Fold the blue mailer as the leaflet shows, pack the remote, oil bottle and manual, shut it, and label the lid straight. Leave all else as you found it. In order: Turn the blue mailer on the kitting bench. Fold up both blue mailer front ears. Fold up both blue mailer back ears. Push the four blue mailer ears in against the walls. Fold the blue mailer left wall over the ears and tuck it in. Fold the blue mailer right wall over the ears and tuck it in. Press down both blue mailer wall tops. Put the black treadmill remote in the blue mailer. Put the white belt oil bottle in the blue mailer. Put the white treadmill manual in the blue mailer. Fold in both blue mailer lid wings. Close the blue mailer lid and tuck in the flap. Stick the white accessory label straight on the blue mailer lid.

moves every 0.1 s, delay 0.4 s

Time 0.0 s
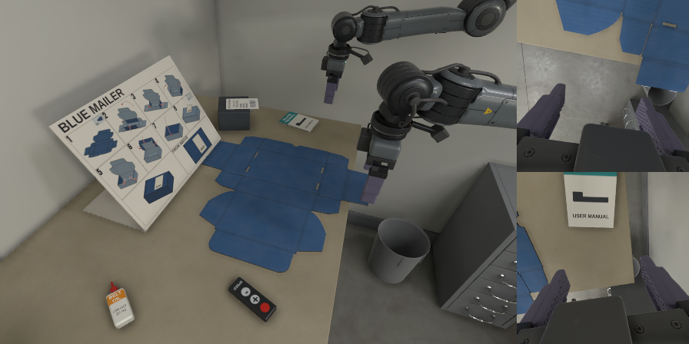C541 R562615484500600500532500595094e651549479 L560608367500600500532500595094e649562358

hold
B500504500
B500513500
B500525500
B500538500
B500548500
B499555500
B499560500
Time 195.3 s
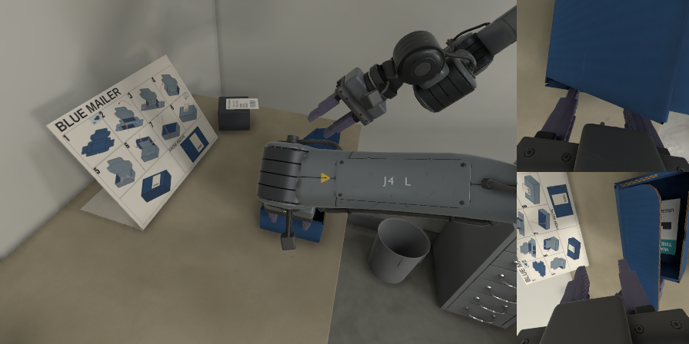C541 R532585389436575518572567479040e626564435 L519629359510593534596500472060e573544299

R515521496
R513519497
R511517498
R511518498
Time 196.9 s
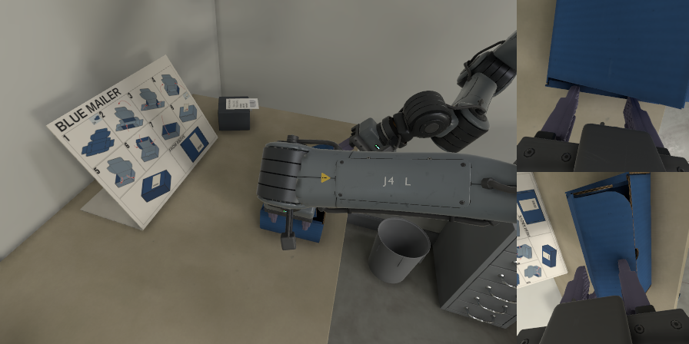C541 R543612386436575518572567479040e643574430 L519629359510593534596500472060e573544299

R492503503
R487507505
R488509505
R491510504
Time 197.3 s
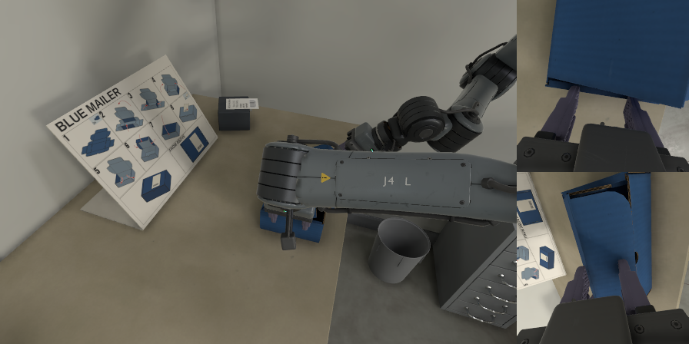C541 R543613386436575518572566479040e643574430 L519629359510593534596500472060e573544299

R495507502
hold
hold
R498504501
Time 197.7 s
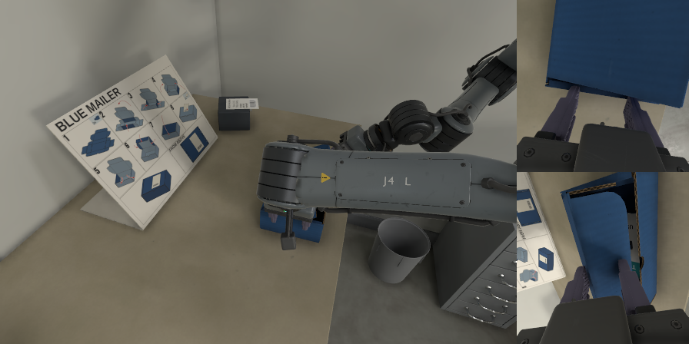C541 R539617387436575518572566479041e644575427 L519629359510593534596500472060e573544299

R500508501
R501510501
R502509500
R506505499
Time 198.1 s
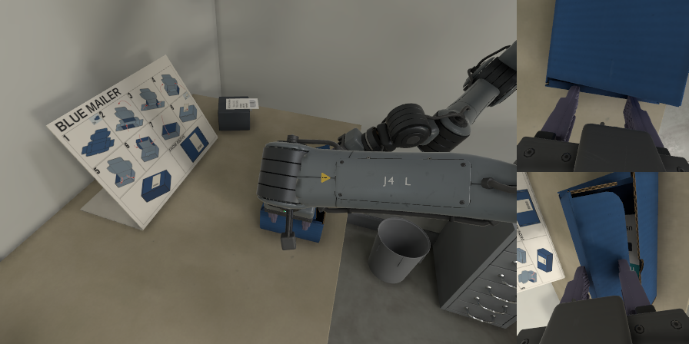C541 R539618387436575518572567479041e644575427 L519629359510593534596500472060e573544299

R510503498
R510505498e503500505
R508509498
R505512499
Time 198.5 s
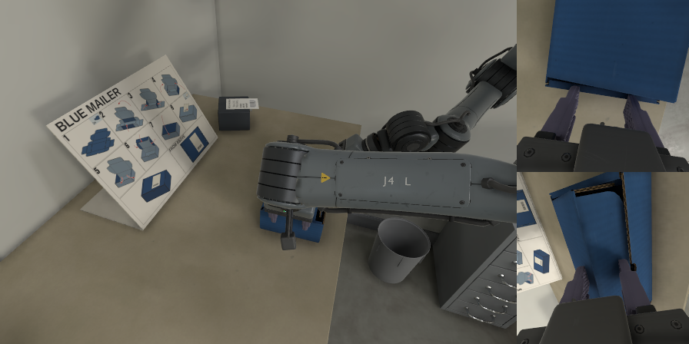C541 R541622387436574518571567479041e646576426 L519629359510593534596500472060e573544299

R503515500
R502515500
R501513500
R500511501
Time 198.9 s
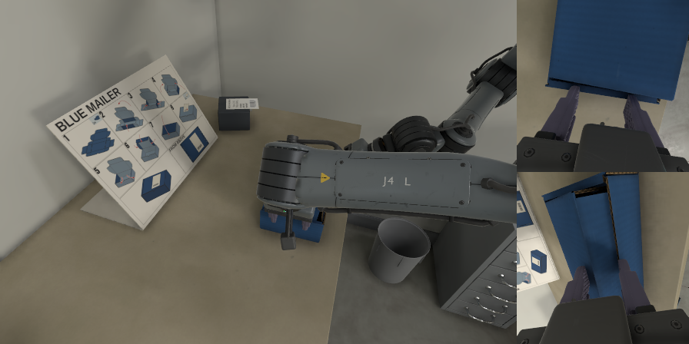C541 R543625386435574518571567479040e648576427 L519629359510593534596500472060e573544299

R500508501
hold
hold
hold
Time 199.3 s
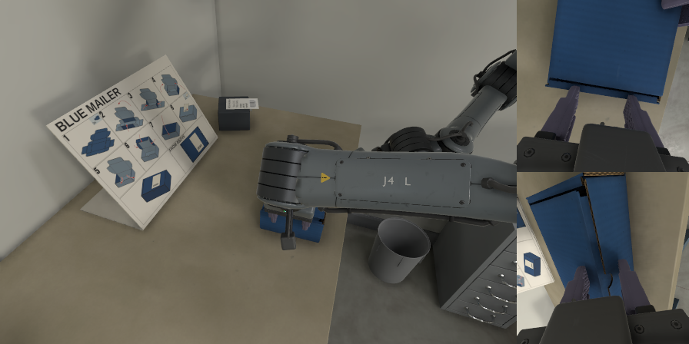C541 R544631386435574518571567479040e649577425 L519629359510593534596500472060e573544299

R507489498 L500497497
R515477496e500498512 L498485495498499501500
R516468495e494496515 L491472494496499504500
R513462496e487493514 L483467492494500507500
R511458497e476489514 L479466490493500509500
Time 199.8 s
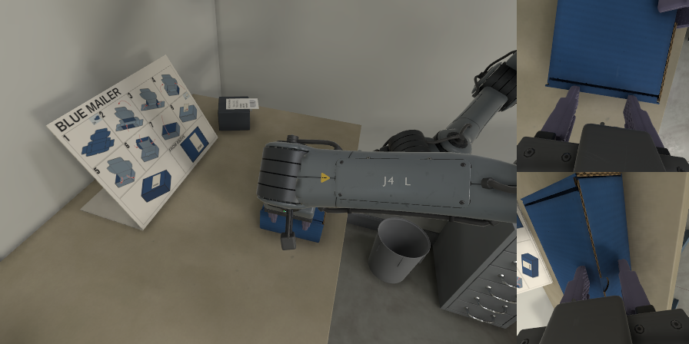C541 R544631386436574518571567479040e650577425 L519629359510593534596500472060e573544299

R510459497 L481469491493499509500
R507475498 L488481494
L496494498499500501500
hold
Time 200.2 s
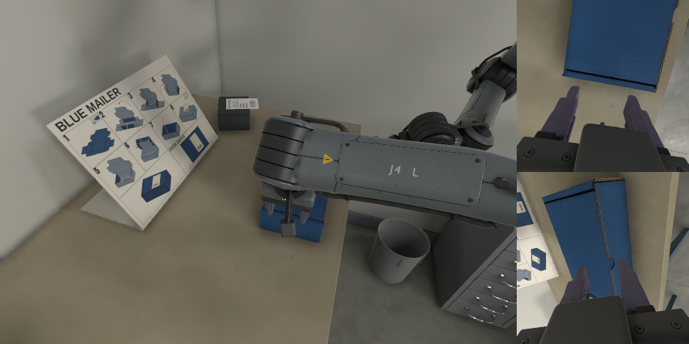C541 R551616384436574518571567479040e644574432 L514617356502596528596506472060e571542294

hold
B500499501
B498492510
B496479527
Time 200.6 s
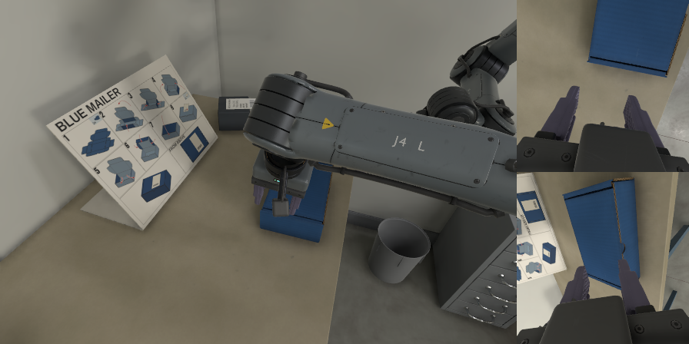C541 R554607383436574518571567479040e638571434 L510610354496597523596510473060e570540293

B495466544
B494457554
B493455557
B494459552
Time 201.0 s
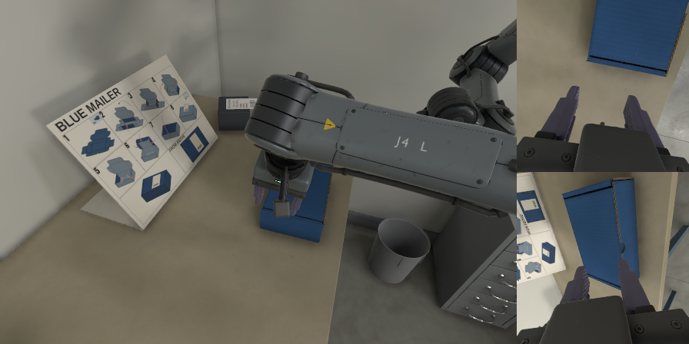C541 R553607382435574517572567481040e636571436 L511609352495597523596510475060e574540293

B495469540
B497483522
hold
L499500498
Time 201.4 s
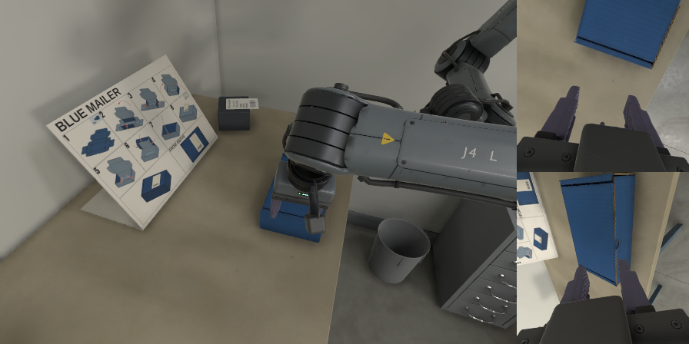C541 R557607382433574506574567493040e629571448 L520610345492597522599510491060e592540296

hold
hold
hold
hold
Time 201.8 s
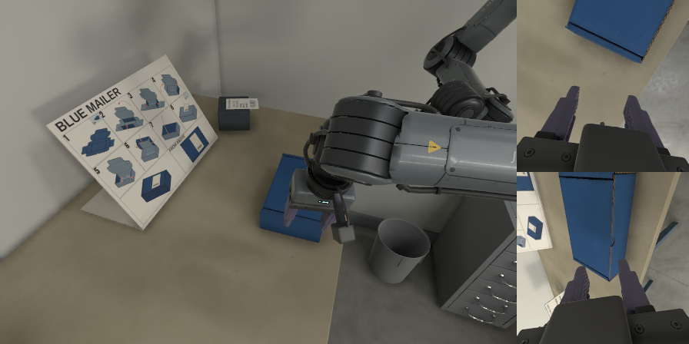C541 R558607381433574502574567497040e627571451 L523610342491597522599510497060e596540298

R491500521500499502492
R482501543500499504500
R480501553500499505500e540505542
R480500551500498505500e539502537
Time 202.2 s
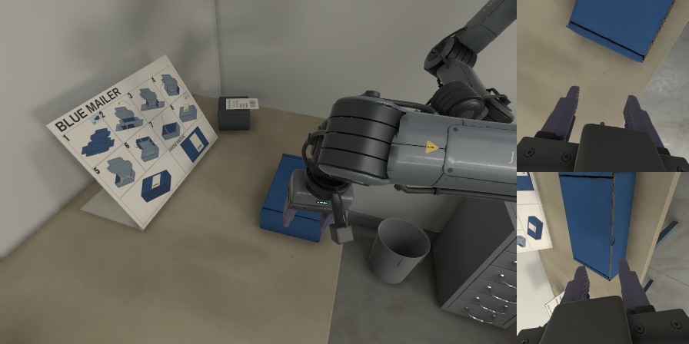C541 R558607381433574502574567497040e627571451 L523610342491597521599510496060e595540298

R479500549500498505500e537500531
R480501549500498505500e532498525
R480501550500498505500e527495522
R480501550499498505500e520494521
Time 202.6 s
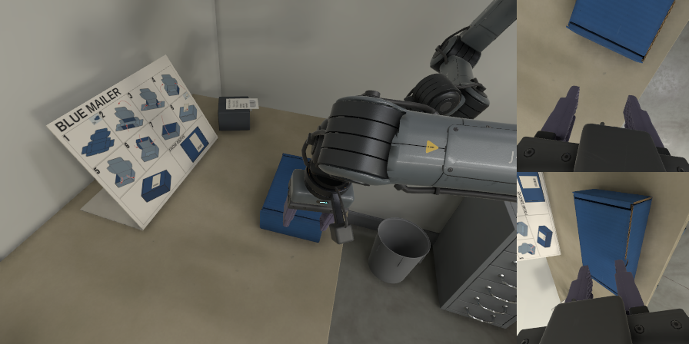C541 R551607399429571501571571498032e643573467 L523610342491597522599510496060e595540298

R480501549499498504500e514492520
R480501549500499504500e508491519
R479500549500499505500e504490518
R479501549500498505500e501489518
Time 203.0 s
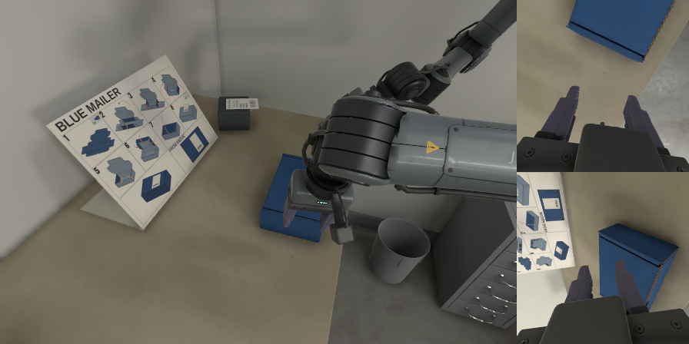C541 R541607421424565500565576500032e655571477 L523610342491597522599510496060e595540298

R480501549500498504500e498489518
R480501549500499504500e496489517
R480500549500499505500e494489515
R479500549500498505500e492489513
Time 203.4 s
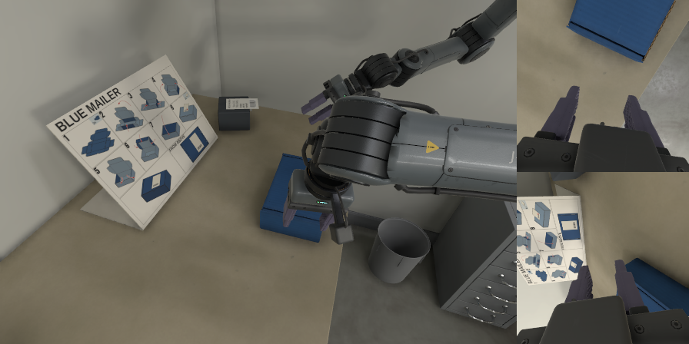C541 R531608446419559497559581501032e657567485 L523610342491597522599510496060e595540298

R479501549500498504500e489490511
R480501549500499504500e487490509
R480500548500499505500e485490507
R482500546501499504500
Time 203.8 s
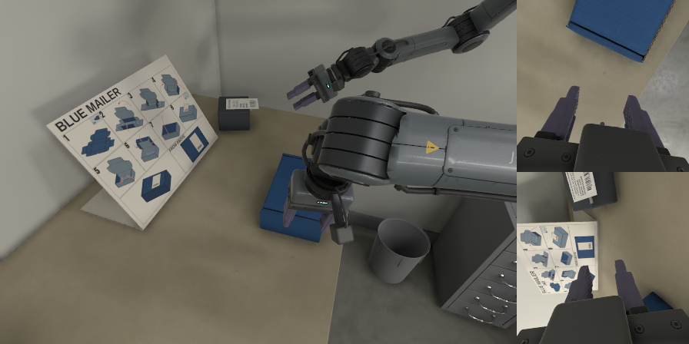C541 R523608465416554496554584502032e654562492 L523610342491597522599510496060e595540298

R489500528501499502500
hold
hold
R501501499
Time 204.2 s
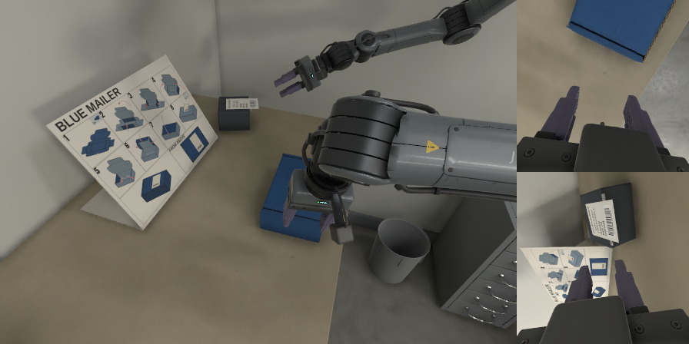C541 R514608487413548494548588503032e648558495 L523610342491597521599510496060e595540298

hold
hold
R494515499
R489529499
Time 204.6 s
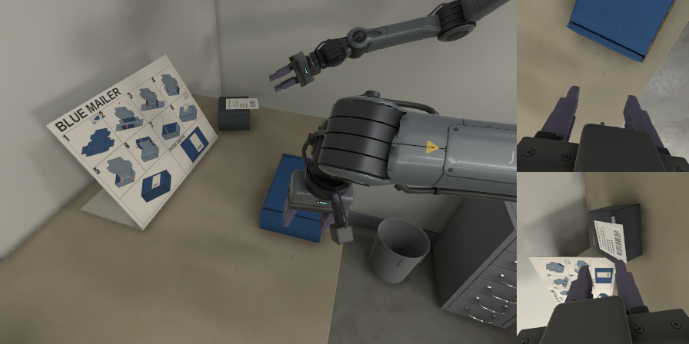C541 R512608491412547493547588504032e647557496 L523610342491597521599510496060e595540298

R487533498
R487531500
R486523500
R486514499
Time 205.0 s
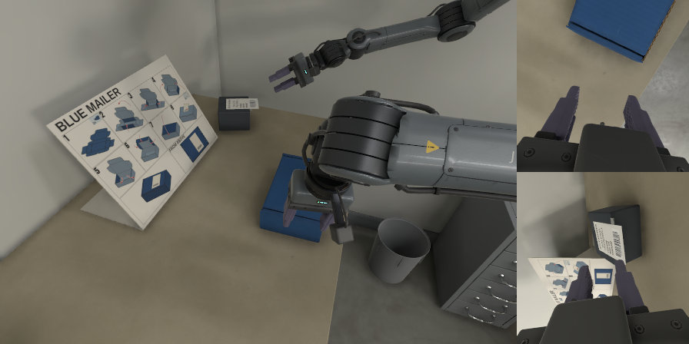C541 R510613492412547493547588504032e643559492 L523610342491597522599510496060e595540298

R486506499
R486503499
R486501500
R487500500
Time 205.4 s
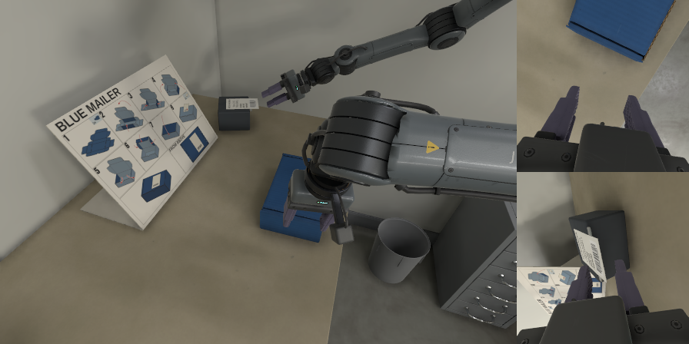C541 R504625491412547493547588504032e632560484 L523610342491597521599510496060e595540298

R493500500
hold
R501501500
hold
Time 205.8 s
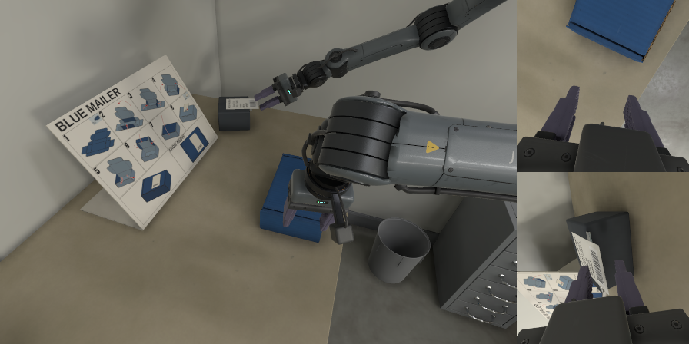C541 R498626491412547493547588504032e624558481 L523610342491597521599510496060e595540298

R499500500500500500468
hold
hold
hold
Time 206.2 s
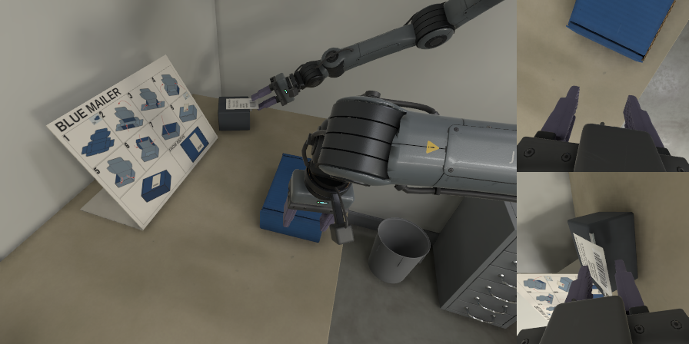C541 R497626491412547494547588504032e623558480 L523610342491597521599510496060e595540298

hold
hold
hold
hold
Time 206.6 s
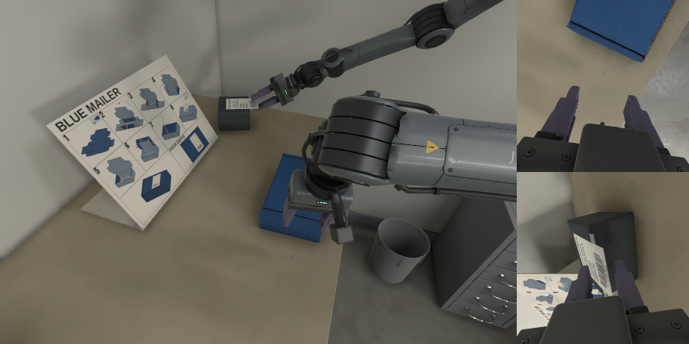C541 R496626491412547493547588504020e623558480 L523610342491597522599510496060e595540298

R503509500
R504503500
R505496500
R506488500
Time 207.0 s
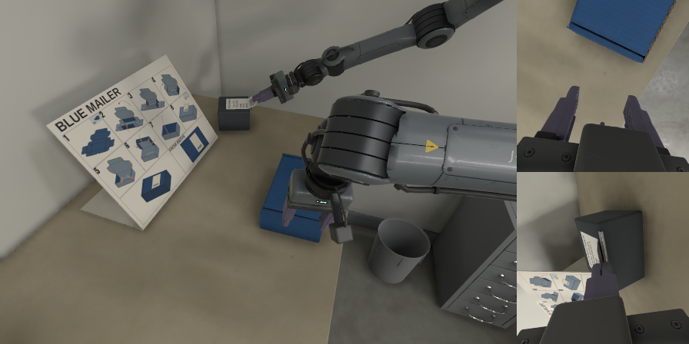C541 R496624491411545493544589504000e624558481 L523610342491597522599510496060e596540298

R505483501e513498514
R505478501e515497516
R507473499e519498516
R511474494500501501500e522500513
